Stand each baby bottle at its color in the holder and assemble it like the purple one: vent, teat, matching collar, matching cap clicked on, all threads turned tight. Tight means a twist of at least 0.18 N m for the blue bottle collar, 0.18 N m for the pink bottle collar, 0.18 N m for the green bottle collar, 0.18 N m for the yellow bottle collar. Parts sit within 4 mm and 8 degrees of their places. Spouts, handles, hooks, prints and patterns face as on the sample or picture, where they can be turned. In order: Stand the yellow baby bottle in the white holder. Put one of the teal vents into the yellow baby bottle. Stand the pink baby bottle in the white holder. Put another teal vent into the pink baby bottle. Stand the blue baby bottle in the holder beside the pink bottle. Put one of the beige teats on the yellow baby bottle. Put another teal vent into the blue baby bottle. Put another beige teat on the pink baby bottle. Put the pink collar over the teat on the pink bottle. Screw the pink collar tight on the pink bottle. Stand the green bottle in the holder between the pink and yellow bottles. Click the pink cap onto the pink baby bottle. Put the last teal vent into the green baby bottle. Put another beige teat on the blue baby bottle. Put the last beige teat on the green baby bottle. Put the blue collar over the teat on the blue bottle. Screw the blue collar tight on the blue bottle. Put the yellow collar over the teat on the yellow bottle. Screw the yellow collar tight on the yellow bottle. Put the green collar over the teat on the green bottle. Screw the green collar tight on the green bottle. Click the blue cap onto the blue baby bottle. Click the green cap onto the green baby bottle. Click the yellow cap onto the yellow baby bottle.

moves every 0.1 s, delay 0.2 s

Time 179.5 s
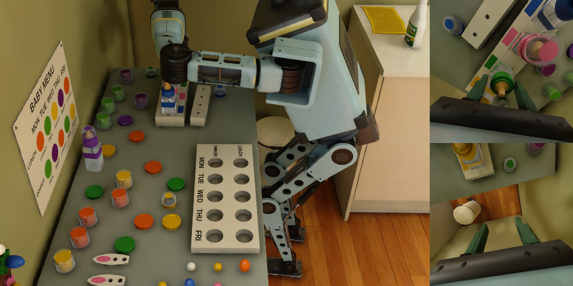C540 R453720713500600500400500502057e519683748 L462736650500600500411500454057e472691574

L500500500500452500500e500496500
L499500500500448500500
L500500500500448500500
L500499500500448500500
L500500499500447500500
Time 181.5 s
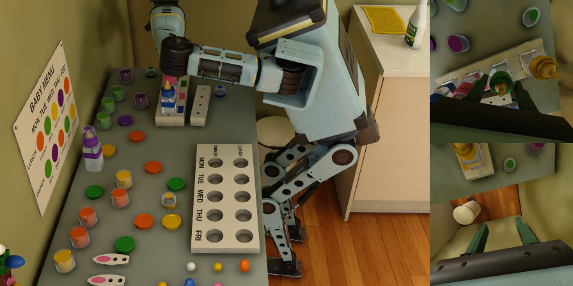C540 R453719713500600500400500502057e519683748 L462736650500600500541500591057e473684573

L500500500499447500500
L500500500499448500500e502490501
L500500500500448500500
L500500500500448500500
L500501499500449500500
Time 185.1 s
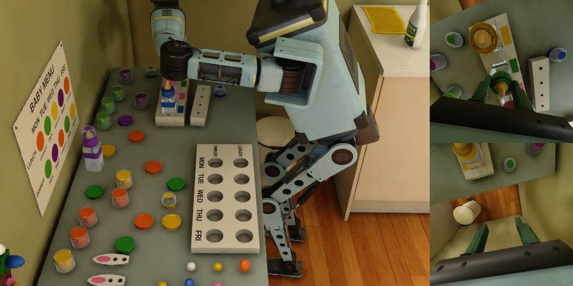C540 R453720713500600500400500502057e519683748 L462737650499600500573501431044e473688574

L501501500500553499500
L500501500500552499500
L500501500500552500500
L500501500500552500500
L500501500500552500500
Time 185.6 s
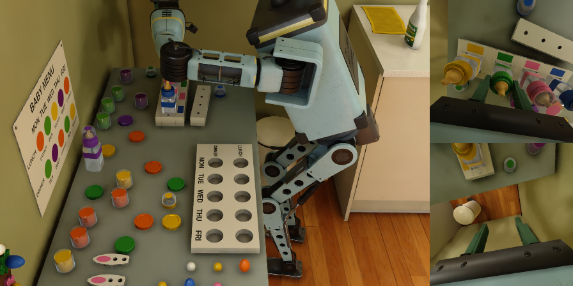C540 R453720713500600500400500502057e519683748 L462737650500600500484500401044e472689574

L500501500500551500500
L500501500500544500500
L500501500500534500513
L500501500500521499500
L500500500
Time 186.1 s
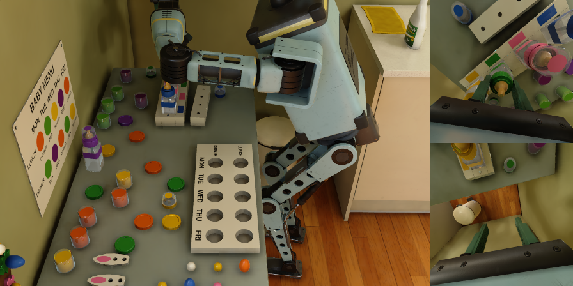C540 R453720713500600500400500502057e519683748 L462737650499600500413499451044e472691574

L500499500500490500500
L500499500500474501500
L500500500500460501500
L500500500500452500500e500496500
L500500500500448500500
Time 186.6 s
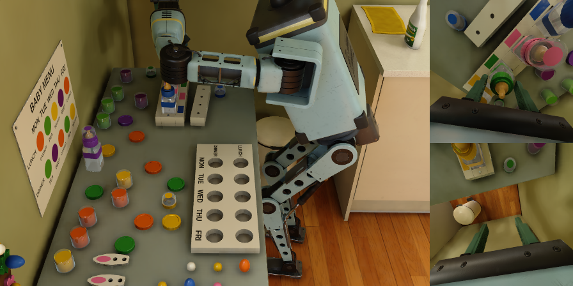C540 R453720713500600500400500502057e519683748 L462737650500600500420499439057e472691574

L500500500500447500500
L500500500500447500500
L499500500500447500500
L499500500500447500500
L500500500500447500500e501494498
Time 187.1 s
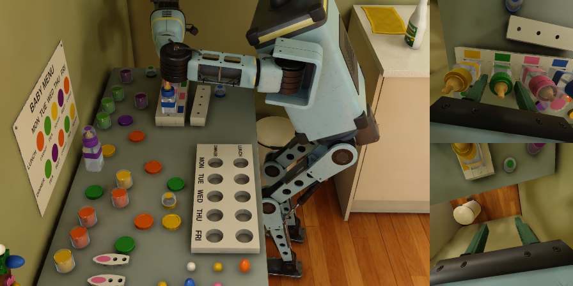C540 R453720713500600500400500502057e519683748 L462737650500600500505500400057e472689574

L500500500500447500500
L500500500500447500500
L501502500499447500500
L500500500499447500500
L500499500500447500500
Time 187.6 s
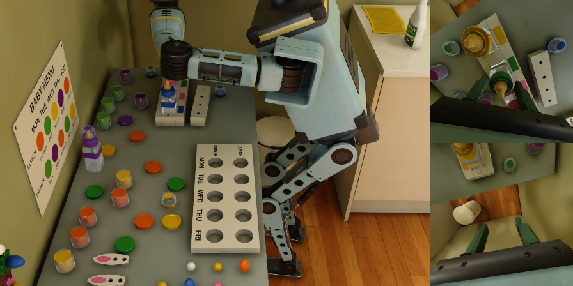C540 R453720713500600500400500502057e519683748 L462737650500600500586500450057e473687574

L500500500500448501500
L500500500500448501500
L501500501500447500500e501493499
L500500500500447500500
L500499500500447500500
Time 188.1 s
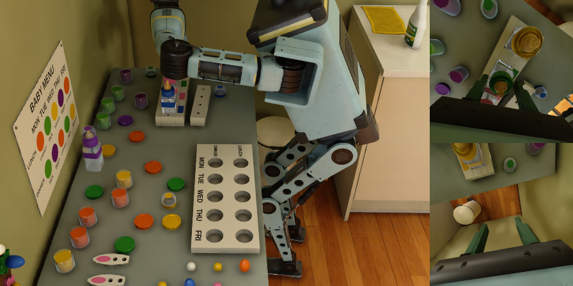C540 R453720713500600500400500502057e519682748 L462737650500600500590500544057e473686573

L500500500500447500500
L500500500500447500500
L500500500499447500500
L500500500499447500500
L500500500500447500500e501492500
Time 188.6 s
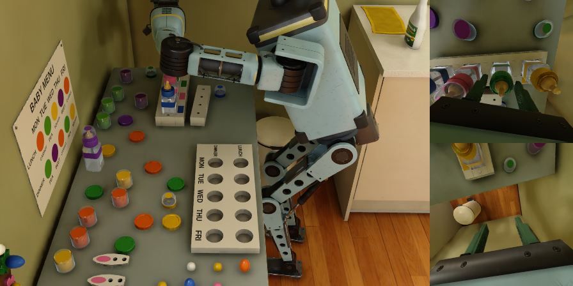C540 R453720713500600500400500502057e519682748 L462737650500600500512500599057e473684573

L500500500500447500500
L500500500500447500500
L500499500500449500500
L500500500500456500500
L500500500500466500500
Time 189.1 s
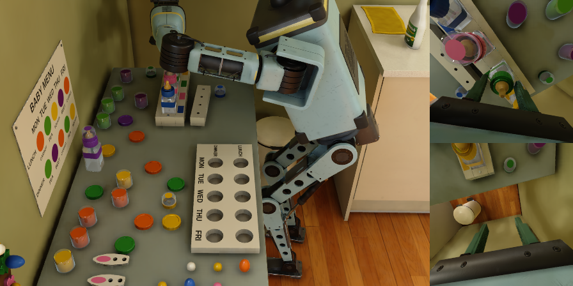C540 R453720713500600500400500502057e519683748 L462737650500600500424500565057e474680573

L500500500500481500500
hold
hold
L500500500500502500483
L500500500500505500500
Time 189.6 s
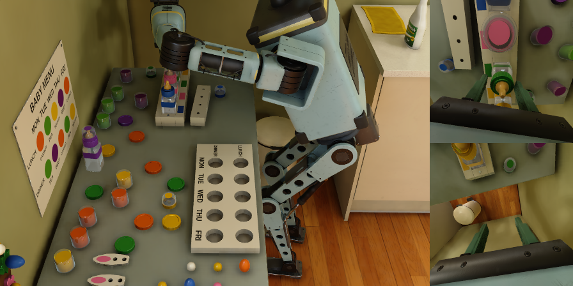C540 R453720713500600500400500502057e519683748 L462737650500600501404500528057e474680573

L500500500500514500500
L500500500500524500500
L500500500500537500500
L500500500500547500495
L500501500500552500500
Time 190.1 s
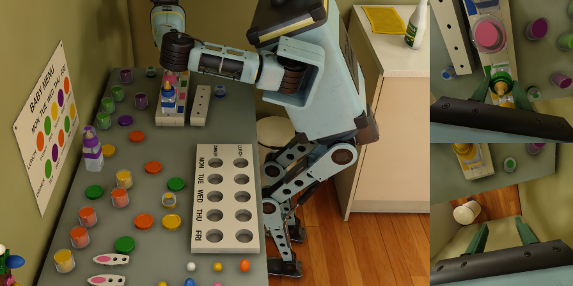C540 R453720713500600500400500502057e519683748 L462737650500600500415500553045e474681573

L500500500500553500500
L500500500500553500500
L501500500501553500500e499503500
L501501500501553499500
L501500501500553499500
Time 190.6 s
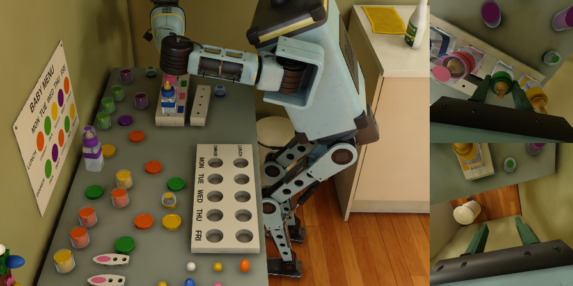C540 R453720713500600500400500502057e519683748 L462737650500600500496500600045e473684573

L500500501500553500500
L500501501501553500500
L501501500501553499500
L501500500501553499500e500501499
L501500500501553499500
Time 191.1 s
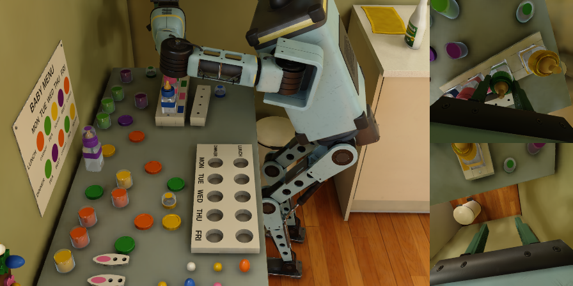C540 R453720713500600500400500502057e519683748 L462737650499600499581501559045e473686574

L501501500500553499500
L501502500500553499500
L501500500500553499500
L501500500500552499500
L501500500500553499500
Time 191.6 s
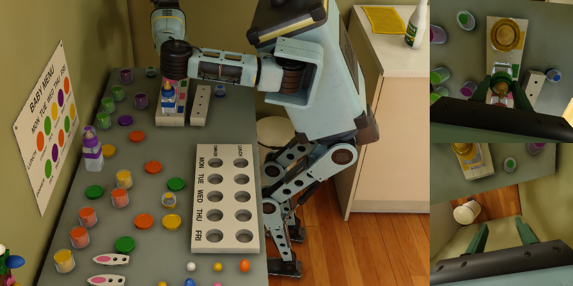C540 R453720713500600500400500502057e519683748 L462737650499600500593501464045e473688573

L500500500500553499500
L500500500499553499500
L500500500499553500500
L500500500500551500500
L500500499500542500500
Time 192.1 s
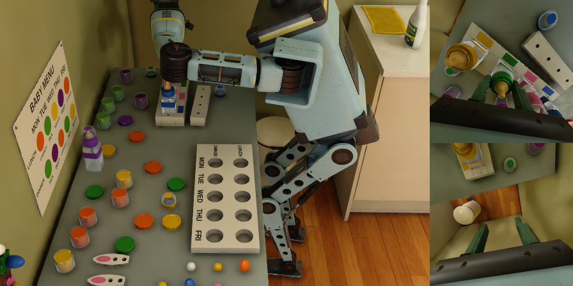C540 R453720713500600500400500502057e519683748 L462737650500600500522500402045e472690574

L500500499500532500500
L501500500500525500500
L500500500500520500500
L500500500500516500500
L500500500500511500500
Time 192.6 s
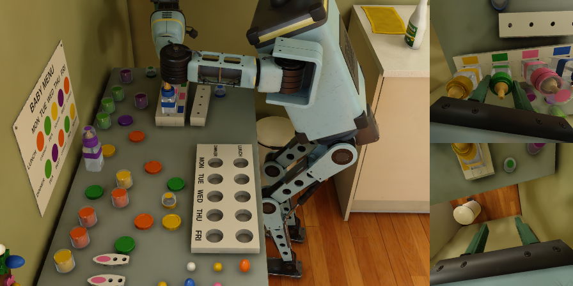C540 R453720713500600500400500502057e519683748 L462738650500600500459500409045e472691574

L500500500500506500500
hold
hold
L500500500500501500518
hold
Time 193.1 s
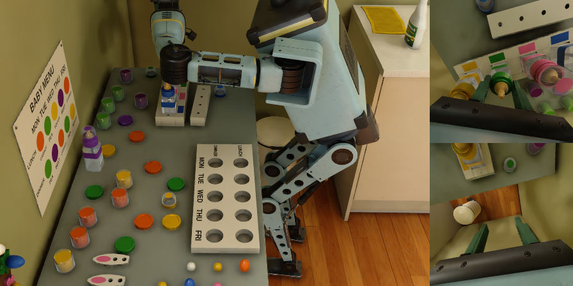C540 R453720713500600500400500502057e519683748 L462738650500600500447500415044e472691574

hold
L500500500500501500500
L500499500
L500492500
L500483500e501487501
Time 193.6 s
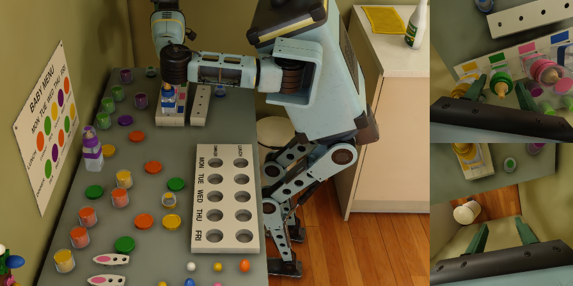C540 R453720713500600500400500502057e519683748 L462738650500600500446500416062e472691574

L503475500
L507472500500499500494
L516481498
L525495497500498500500
L535510496
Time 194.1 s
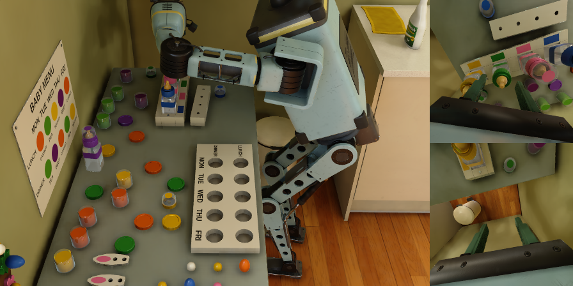C540 R453720713500600500400500502057e519683748 L464727650499600500447500415056e473684573

L542521496500499499500
L545527495500498499500
L546527495
L546527495
L544527496500499499500e500510508
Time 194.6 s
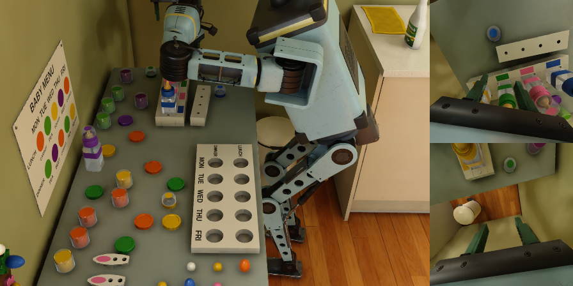C540 R453720713500600500400500502057e519683748 L485735648500600500450500413056e472689572

L537525496500498499500
L528522497500498500500
L518517498
L511512499
hold
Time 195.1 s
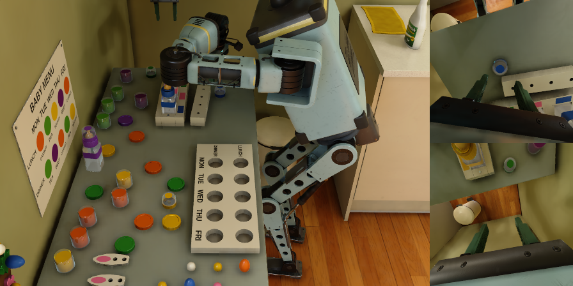C540 R453720713500600500400500502057e519683748 L505749646500600500452500412056e472695575

L501502500
hold
L500500500
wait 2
L500507500
L500515500
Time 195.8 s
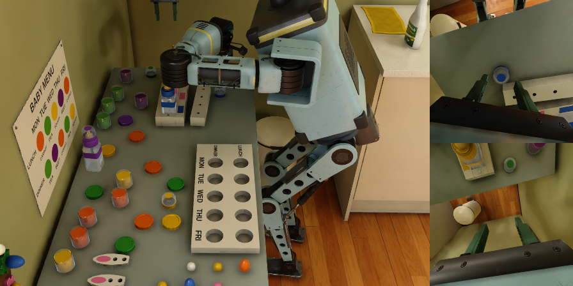C540 R453720713500600500400500502057e519683748 L506751646500600500452500412056e472696576

L500521500
L500524500
L501521500
L501514500
L500506500
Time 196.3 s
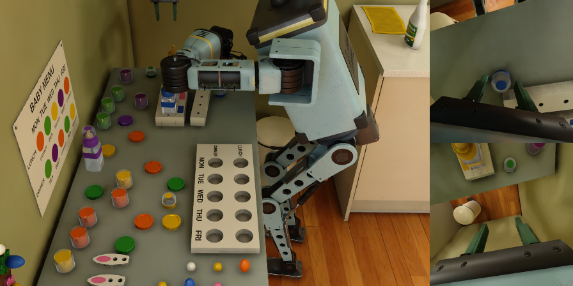C540 R453720713500600500400500502057e519683748 L506761646500600500452500412056e473702576

hold
hold
L500500500499500499472
hold
L500500500500500500500
hold
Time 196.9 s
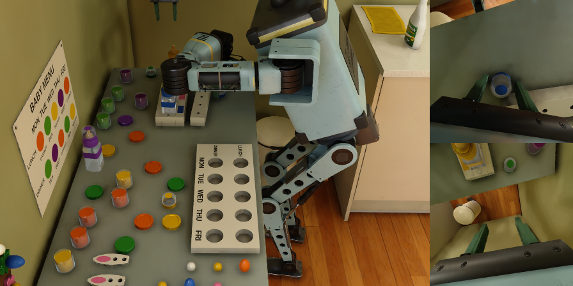C540 R453720713500600500400500502057e519683748 L507763646501600499452500412044e473703576

hold
hold
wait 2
R497504494500494500500 L500492500
R493510486500488500500 L500482500
R488519476500486500500 L499468500
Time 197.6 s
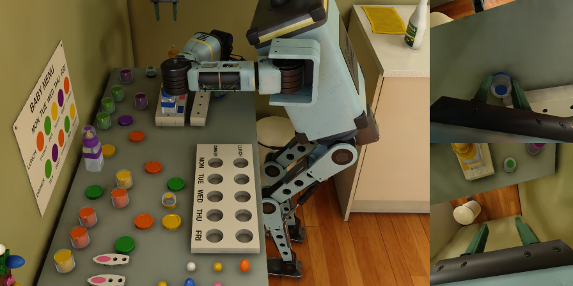C540 R452720713500600500400500499057e518683748 L507762646500600500452500412040e473702576

R484527468500486500500 L497457498
R482532464500486500500 L490456492
R482533463500486500500 L482463485
R481533463500486500500e479512469 L472470477
R482532464500486500500 L465476471
